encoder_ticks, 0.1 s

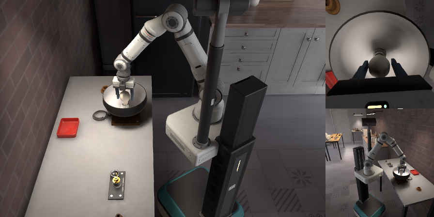R joints -42 25 118 0 38 -97, 399 309 143, 0 0 -100, -65 -76 0, 66. Torso joints 568. Base. Camera -765 840 1191, 62 -42 -67, -54 -84 2
1566,2329,3385,2048,2475,939,66,568,0,0,2048

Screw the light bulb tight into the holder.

1566,2328,3385,2050,2477,597,66,568,0,0,2048
